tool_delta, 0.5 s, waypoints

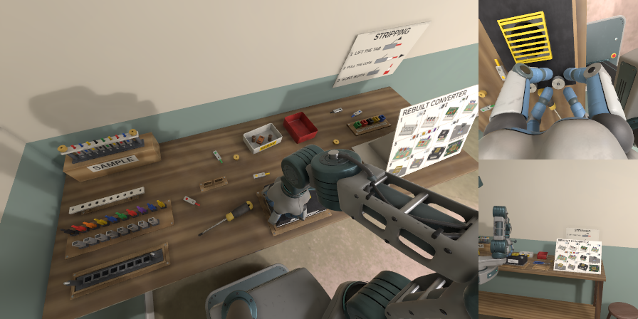R 131 592 190, 0 100 0, -59 0 -81, 36, tips 0 -27 157, 27 0 157, 0 28 157, -28 0 157. Base. Head 70 58. Camera 697, 0 85 53, 100 0 0

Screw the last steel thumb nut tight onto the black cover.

R500500500500500411501t500500500i500500500m500500500r500500500 B500500500 E500500
